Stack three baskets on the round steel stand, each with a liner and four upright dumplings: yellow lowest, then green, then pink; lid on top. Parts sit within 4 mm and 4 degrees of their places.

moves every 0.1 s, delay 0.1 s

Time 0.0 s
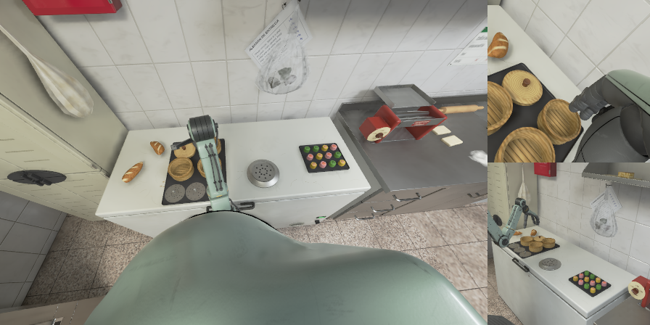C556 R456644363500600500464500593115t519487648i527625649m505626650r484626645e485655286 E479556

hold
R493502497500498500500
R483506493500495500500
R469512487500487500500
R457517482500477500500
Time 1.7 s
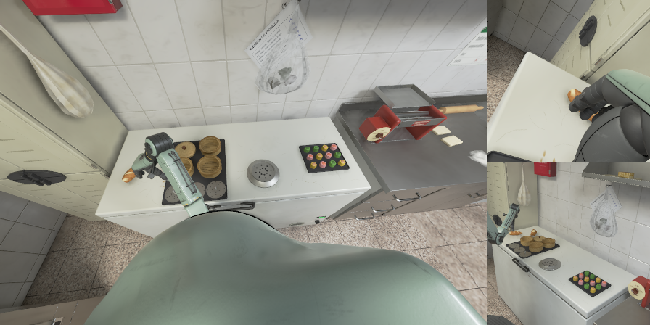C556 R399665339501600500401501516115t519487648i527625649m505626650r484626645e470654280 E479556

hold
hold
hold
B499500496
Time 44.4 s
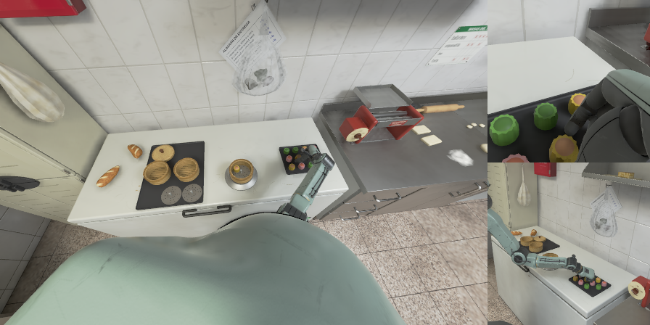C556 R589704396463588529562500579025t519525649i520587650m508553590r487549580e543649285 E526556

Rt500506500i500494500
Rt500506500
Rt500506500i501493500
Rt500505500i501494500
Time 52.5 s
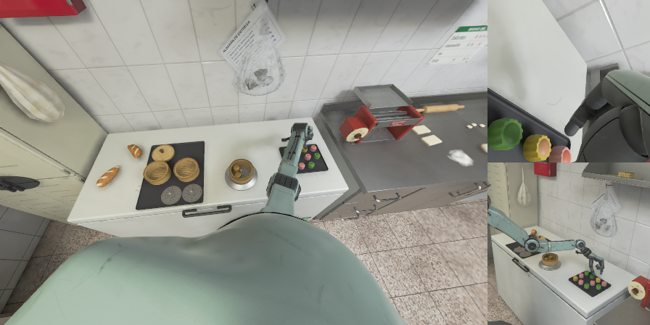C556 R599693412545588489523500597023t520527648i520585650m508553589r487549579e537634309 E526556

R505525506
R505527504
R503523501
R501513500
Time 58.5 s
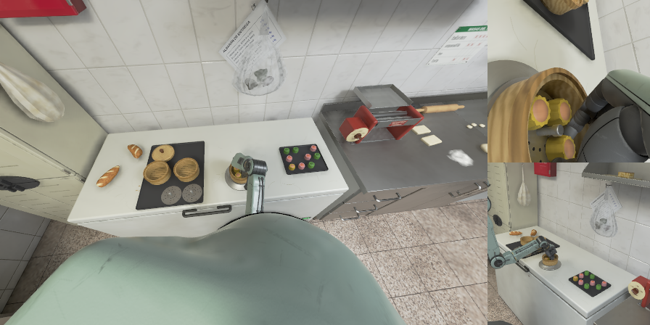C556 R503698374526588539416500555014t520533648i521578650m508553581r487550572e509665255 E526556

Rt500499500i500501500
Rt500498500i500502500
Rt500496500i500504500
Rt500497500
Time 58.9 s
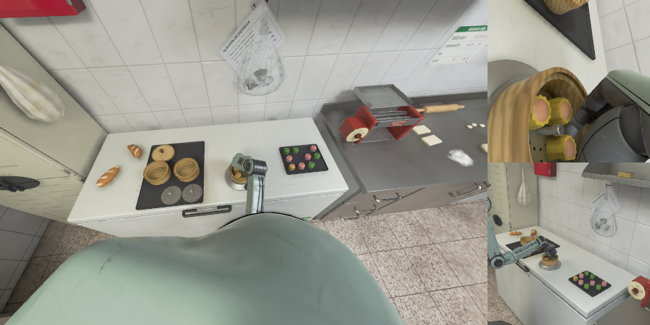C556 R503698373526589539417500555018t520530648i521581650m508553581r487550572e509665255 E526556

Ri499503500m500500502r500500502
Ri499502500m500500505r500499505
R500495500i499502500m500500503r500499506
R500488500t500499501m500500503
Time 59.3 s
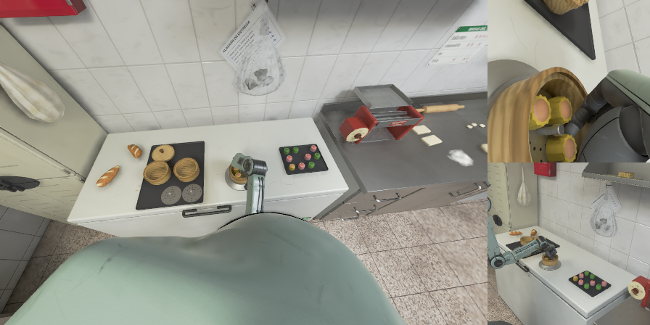C556 R503698373526589539416500555021t520528648i520584650m508553584r487549576e509665255 E526556

R502477500m500500503r500500503
R504467500
R516468501m500500503
R535477502500501500500
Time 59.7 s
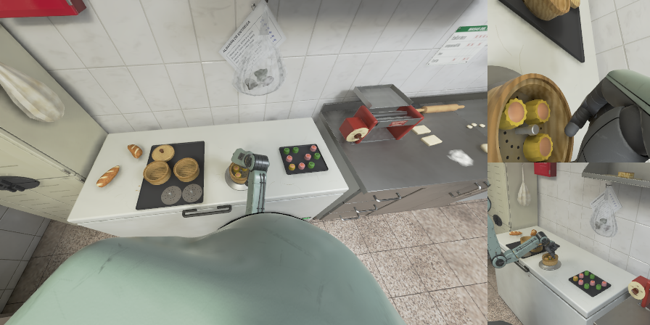C556 R504687373526588539416500555022t520527649i520585650m508552587r487549580e509665258 E526556

R551489502500502500500
R561500502500502500500
R565506503500503500500
R564508503500503500500
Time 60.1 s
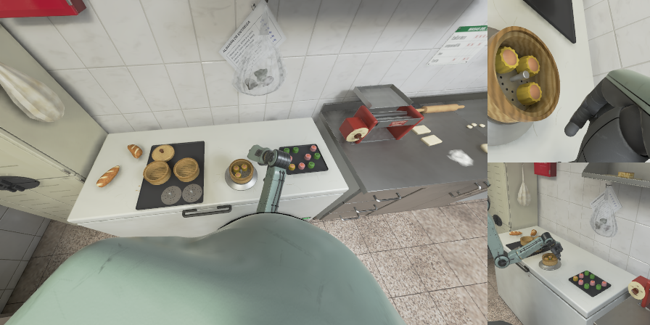C556 R531684374526588539418499557022t519527649i520585650m508552589r487549580e516663264 E526556

R564508503500503499500
R564508503499503499500
R562508503
R560509502500502499500
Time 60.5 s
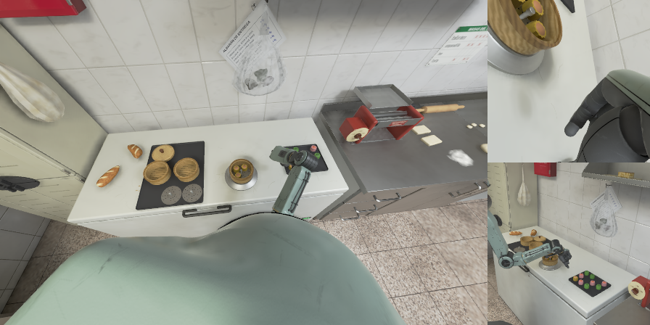C556 R556687376528589537420500560022t519527649i520585650m508552589r487549580e524661269 E526556

R548511501
R531514501
R515512501500501499500
R504505500
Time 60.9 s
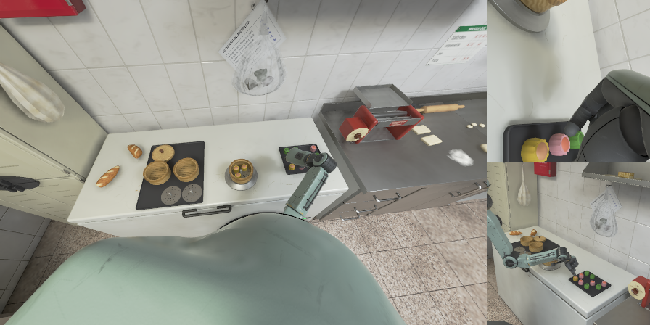C556 R575693376528588537421500561022t519527649i520585650m508552589r487549580e533657274 E526556

R500500500
hold
hold
R499507503t500498500i500502500
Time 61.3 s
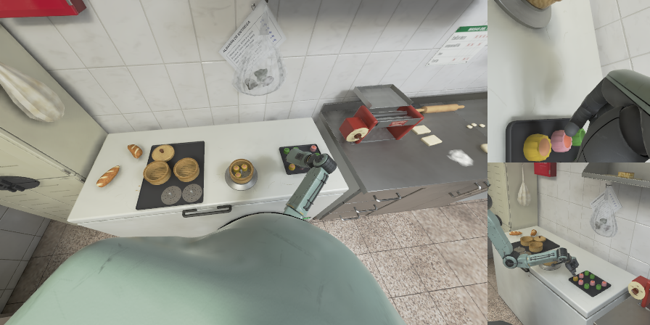C556 R575693376529588537421500562022t519527649i520585650m508552589r487549580e533657274 E526556

R497519507
R498525508500501500500
R499525505
R500517502
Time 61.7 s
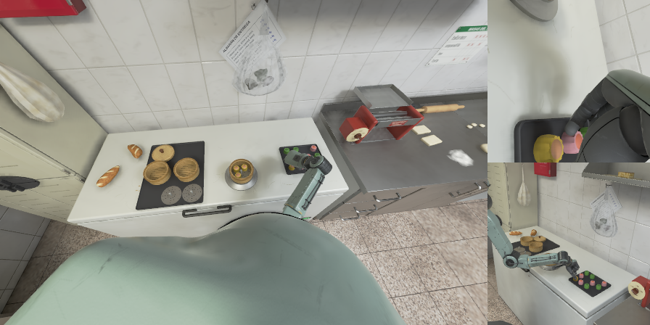C556 R575701379529588536422500562025t519526649i520587650m508552589r487549580e533657274 E526556

R500507500
hold
hold
Rt500502500i500499500
Rt500506500i500496500
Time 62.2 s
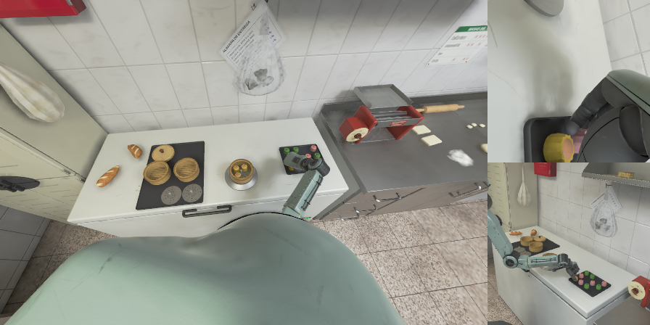C556 R575704379529588537422500562025t519525649i520587650m508552589r487549580e533657274 E526556

Rt500506500i500495500
Rt500506500i500495500
Rt500505500i501495500
Rt500505500i501495500
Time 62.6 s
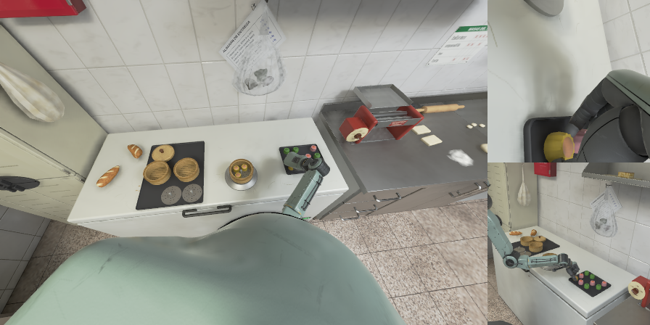C556 R575704379529588537422500562016t520532649i520582650m508552589r487549580e533657274 E526556

Rt500501499i500498499
Rt500504499i500495499m500500498r500500498
Rm500500496r500500496
R500496500t500505499
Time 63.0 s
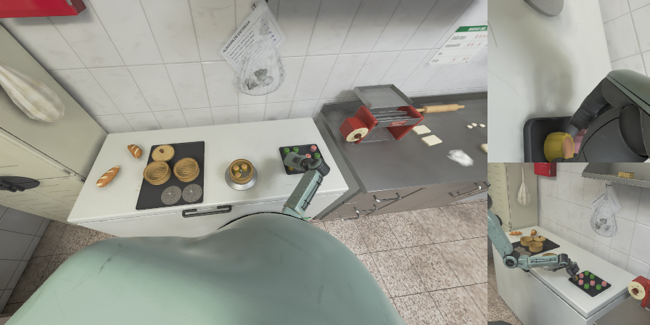C556 R575704379529588537422500562014t520533649i520580650m508553588r487549579e533657274 E526556

R500490500t501506499m500500496r500500496
R496481499500503500500m500500496
R489472498500508500500r500501497
R479470496499515500500
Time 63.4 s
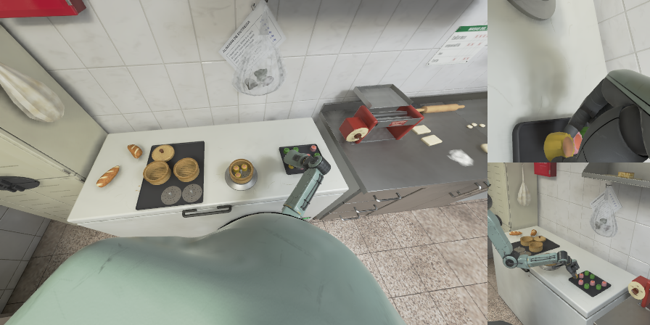C556 R572696378531588535425500567013t520534649i520580650m509553582r487549574e531658273 E526556

R470475494499521500500
R465481494500524500500
R463487493500525500500
R462490493500525500500
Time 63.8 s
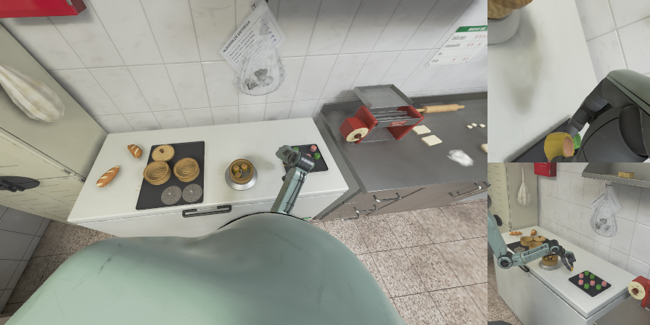C556 R561688376540589523449500586012t520535649i520580650m509553582r487550573e522662267 E526556

R462493494501524500500
R463495493500524500500
R463496493500524500500t500504499i501494499
R462495494500525500500
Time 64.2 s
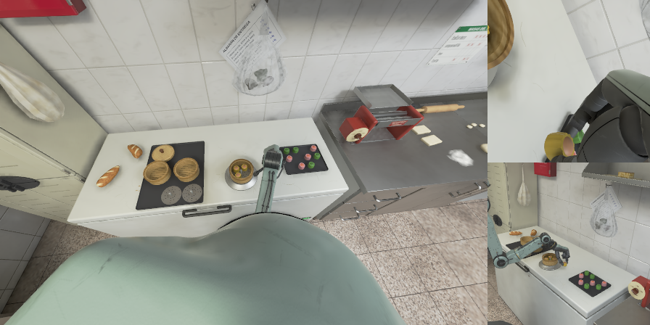C556 R544685372546589507484500599012t520535649i520580650m509553582r487550573e512664261 E526556

R462495493500525500500
R460495493500527500500
R456495492499529500500
R453495491499529500500
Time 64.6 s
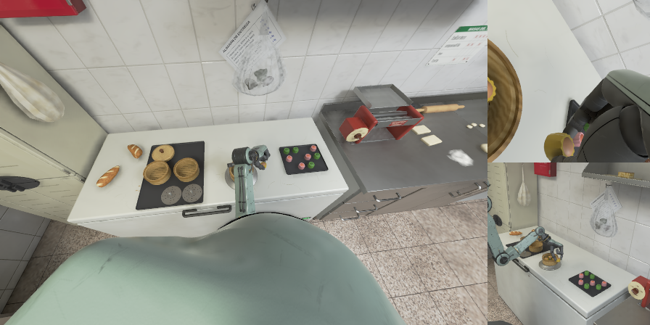C556 R526683368545589489524499597012t520535649i521579650m509553582r487550573e506664263 E526556

R453496491499526500500
R461500492499518500500
R474507495499509500500
R487509497
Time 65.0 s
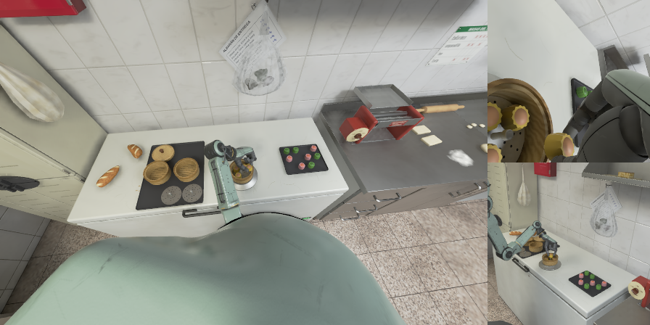C556 R508682363540588476554499584011t520535649i521579650m509552582r487550573e498660273 E526556

R495505498
hold
hold
hold
R501508500
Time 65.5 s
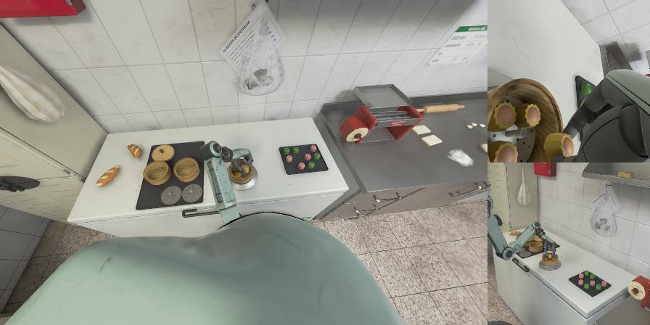C556 R505684363539588475555500584011t520535649i521578650m509552582r487550573e496660273 E526556

R501518499
R501525499
R501526500
R500521500
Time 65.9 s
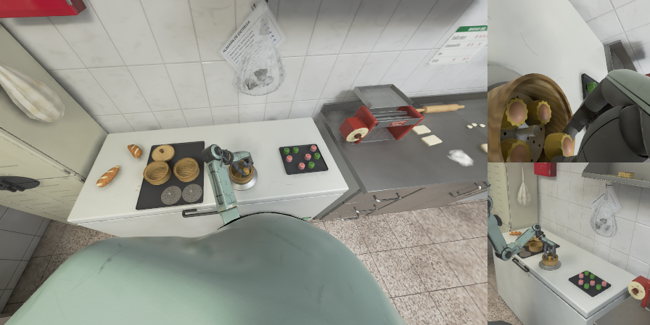C556 R505691363539588474555500584011t520535649i521578650m509552582r487550573e497661272 E526556

R500515499
R500508499
hold
hold
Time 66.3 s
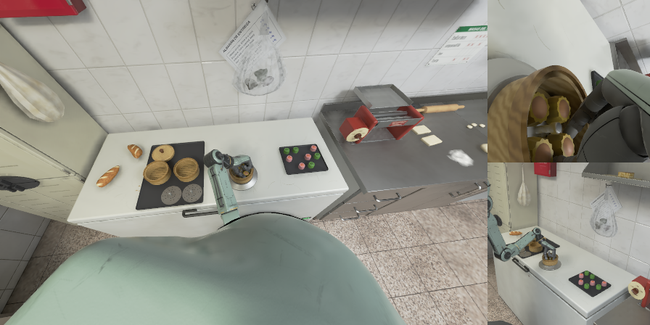C556 R505698363539588474555500584011t520535649i521578650m509552582r487550573e497661270 E526556

Rt500502500i500498500
Rt500499500i500499500
Ri500501500
Rt500499500
Rt500499500i500501500
Rt500499500i500502500
Rt500494500i499505500
Ri499506500m500500503r500499503
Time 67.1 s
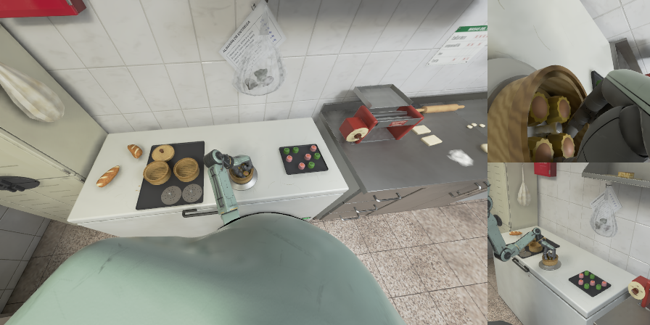C556 R505698363539588475555500584015t520533649i521581650m509553582r487550573e497661270 E526556

Ri499503500m499501504r500499505
Rm499501504r500499506
Rm500500503
Rt500498500m500500503
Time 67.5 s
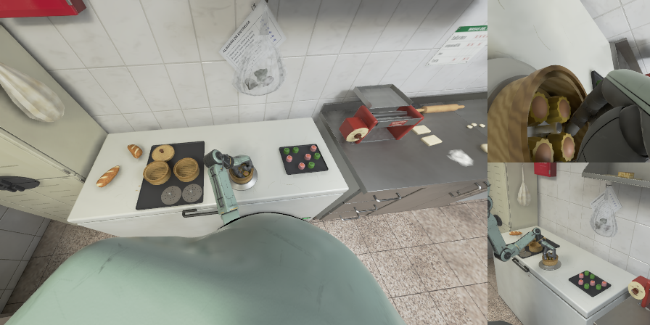C556 R505698363539588475555500584022t520528649i520585650m508553585r487548577e497661270 E526556

R500496500r500500501
R500489500m500500502
R499479500m500500502
R497468500
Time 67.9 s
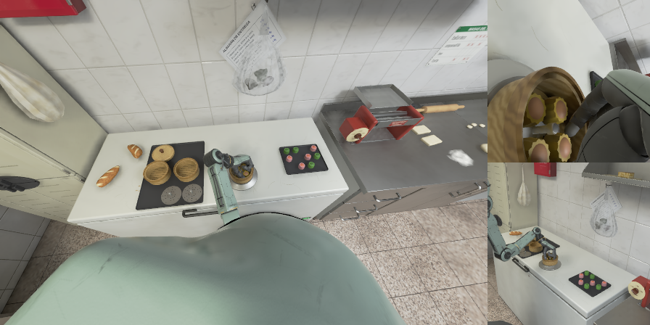C556 R505696363539588475555500584023t520527649i520585650m508553588r487548579e497661270 E526556

R485465501501499501500
R467471501501497502500
R451482501502495504500
R441491501503493506500
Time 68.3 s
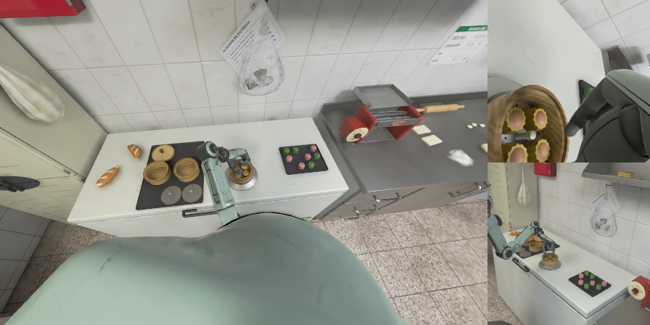C556 R495681363538590478552499586023t520527649i520585650m508553589r487548579e492659275 E526556

R437497501503492507500
R437500501503492507500
R437501502503492507500
R437501502503492508500
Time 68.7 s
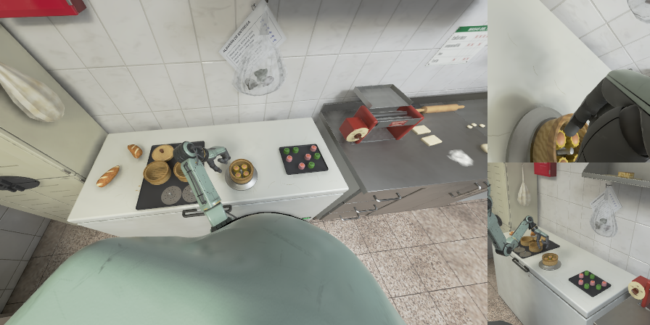C556 R471680364532594485543499590023t520527649i520585650m508553589r487548579e486657276 E526556

R437501501502492509500
R437501501502491508500
R437500502502491508500
R437500502502492509500
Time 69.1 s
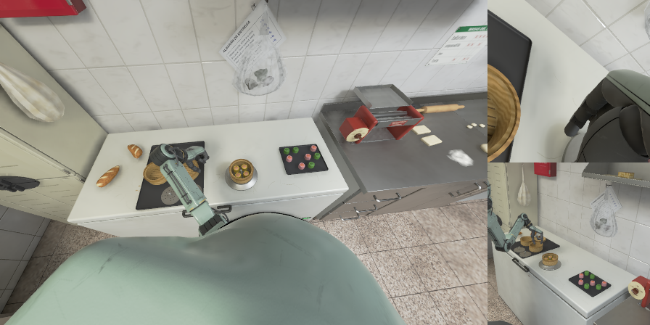C556 R443680365523597492531500595023t520527649i520585650m508553589r487548579e476654278 E526556

R437501502502492509500
R437501502502491509500
R438501502502491509500
R438501502501492509500
